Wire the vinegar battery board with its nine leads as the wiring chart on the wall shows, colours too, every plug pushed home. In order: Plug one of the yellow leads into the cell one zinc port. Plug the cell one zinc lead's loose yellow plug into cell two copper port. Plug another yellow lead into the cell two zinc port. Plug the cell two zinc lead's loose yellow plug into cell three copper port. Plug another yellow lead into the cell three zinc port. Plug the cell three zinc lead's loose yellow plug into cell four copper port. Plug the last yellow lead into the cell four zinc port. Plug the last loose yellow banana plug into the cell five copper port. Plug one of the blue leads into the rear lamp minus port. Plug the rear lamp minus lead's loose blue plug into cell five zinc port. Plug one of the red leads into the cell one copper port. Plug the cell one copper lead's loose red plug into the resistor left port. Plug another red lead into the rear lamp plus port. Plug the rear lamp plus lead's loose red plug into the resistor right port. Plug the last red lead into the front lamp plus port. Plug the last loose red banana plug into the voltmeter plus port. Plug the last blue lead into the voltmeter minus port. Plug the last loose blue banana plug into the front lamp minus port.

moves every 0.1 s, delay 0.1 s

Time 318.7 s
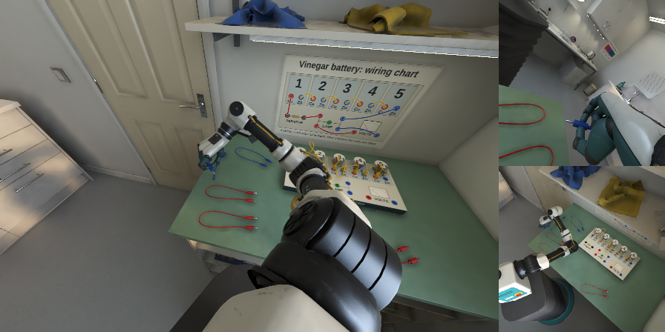C546 R464616357472595486435470430002t518534606i519556607m506545562r490543556l478542551e550597333 E450545

B465479460
B463478458
B463478458
B465480459
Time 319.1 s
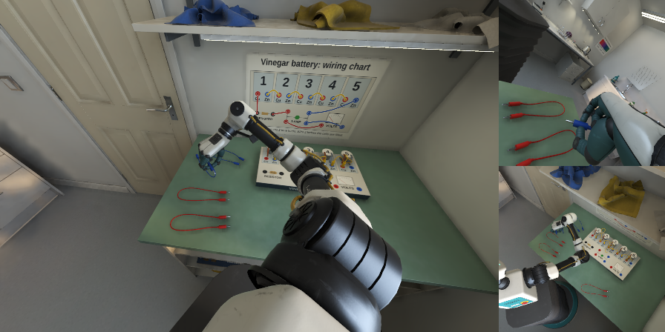C546 R464615357471595486435470430002t518534606i519556607m506545562r490543556l478542551e548597333 E450545

B469482464
B475485471
B482489480
R497500500 B491495489
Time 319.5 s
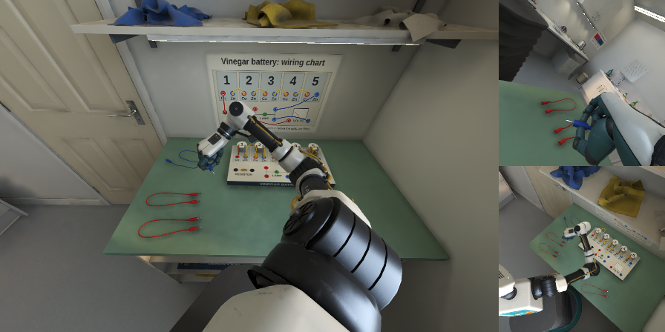C546 R463615357471595486435470430002t518534606i519556607m506545562r490543556l478542551e546598333 E449545

B496497495
B495494493
B490488485
B484482477
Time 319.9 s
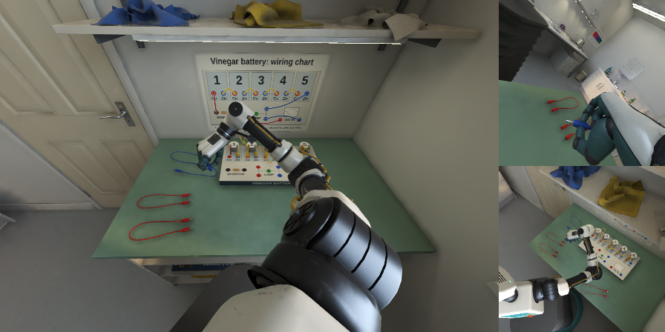C546 R463615357471595486435470430002t518534606i519556607m506545562r490543556l478542551e548598333 E450545

B478477470
B474473466
B473472464
B472471462
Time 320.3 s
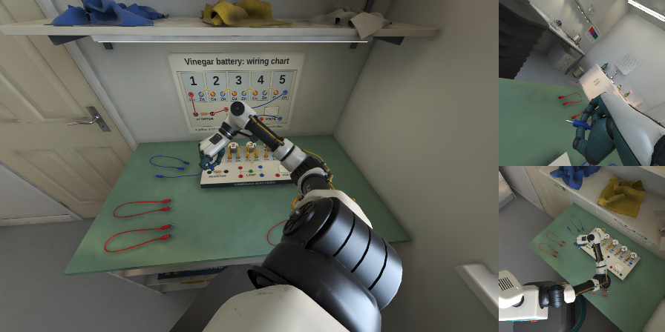C546 R464616357471595486435470430002t518534606i519556607m506545562r490543556l478542551e549597333 E450545

B473472462
B475474465
B478477470
B482481476
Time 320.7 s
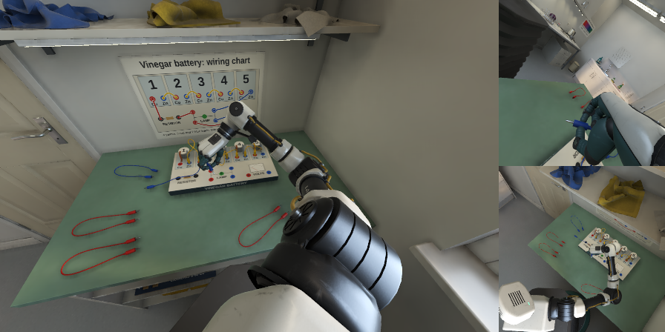C546 R463615357471595486435470430002t518534606i519556607m506545562r490543556l478542551e547598333 E450545

B487486482
B493492490
hold
hold
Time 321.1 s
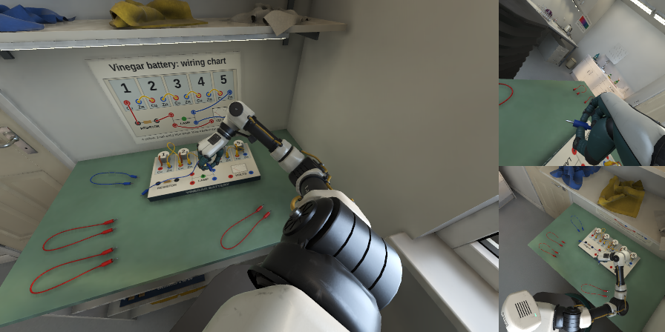C546 R462615357471595486435470430002t518534606i519556607m506545562r490543556l478542551e546598333 E449545

hold
hold
hold
hold
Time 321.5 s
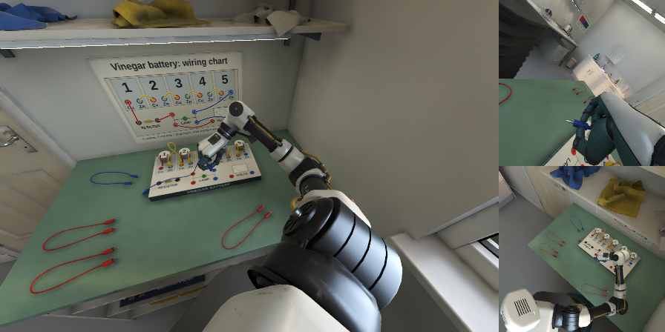C546 R463616357471595486435470430002t518534606i519556607m506545562r490543556l478542551e548598333 E450545

hold
hold
hold
hold
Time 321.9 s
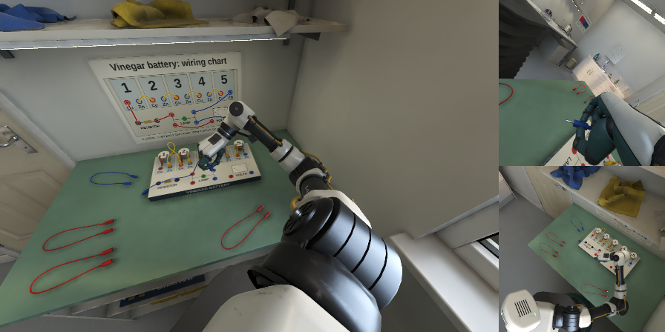C546 R463616357471595486435470430002t518534606i519556607m506545562r490543556l478542551e547598333 E450545

hold
hold
hold
hold
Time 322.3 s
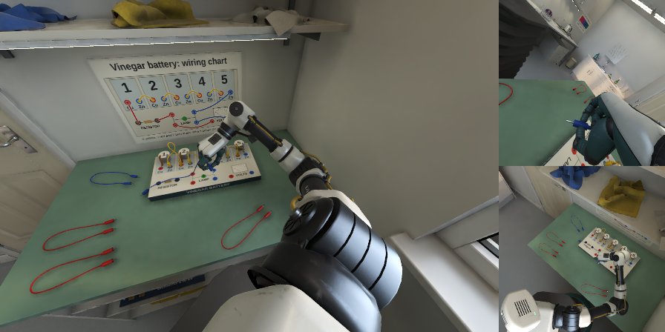C546 R463616357471595486435470430002t518534606i519556607m506545562r490543556l478542551e547598333 E450545

hold
hold
hold
hold
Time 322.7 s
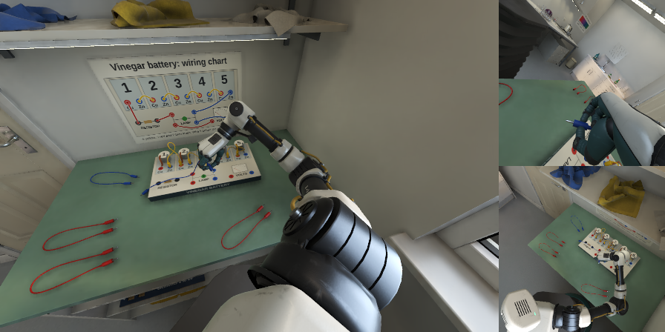C546 R463616357471595486435470430002t518534606i519556607m506545562r490543556l478542551e547598333 E450545

Rt499507497
hold
R499500500
R496503502502501501500
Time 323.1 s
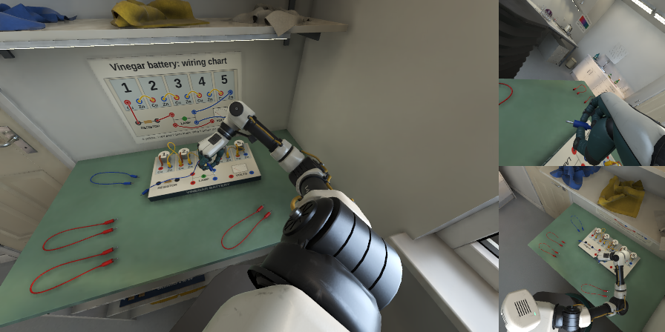C546 R463616357471595486435470430002t517534607i519556607m506545562r490543556l478542551e547598333 E450545

R490509506506501503500
R481517512514501507500
R473521518522501510500
R467520523528500513500t501508496
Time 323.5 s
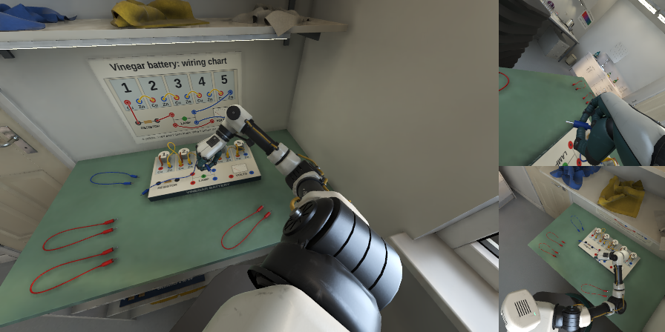C546 R459620361466594495436474428002t517534607i519556607m506545562r490543556l478542551e544601331 E450545

R462515526530501515500t502510495i502491495
R458509527528503516500t502511494i502489494
R457506528523506515500t501513493i502488493
R459507529518509514500t501515492i502487492
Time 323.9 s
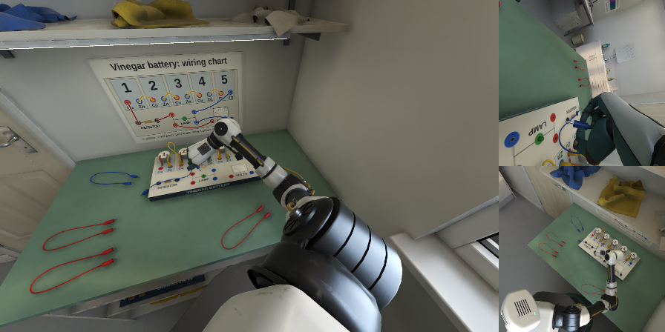C546 R443627373449580531438490422002t518534607i520556607m506545562r490543556l478542551e534611325 E450545

R472512527513509511500t502516491i503486491
R503518522508507503500i503486491
R532520516504504497500
R548517508502501496500t502515492i503487492
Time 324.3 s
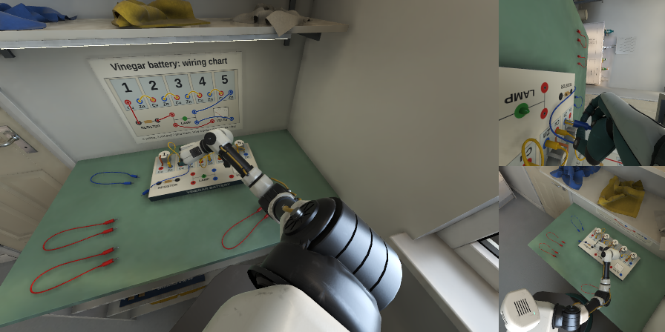C546 R433632385443565551431496428001t518534607i519556607m506545562r490543556l478542551e526616321 E450545

R549513501501500497500t501510495i502491495
R542511498500500498500t500507497i501493497
R531509498
R520506499i501493496
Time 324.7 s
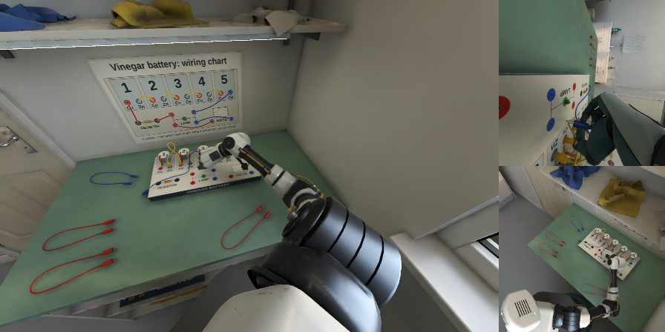C546 R452639387447567552430500429002t518534607i519556608m506545562r490543556l478542551e545611322 E450545

R512504499
R507502499
R504501499
hold
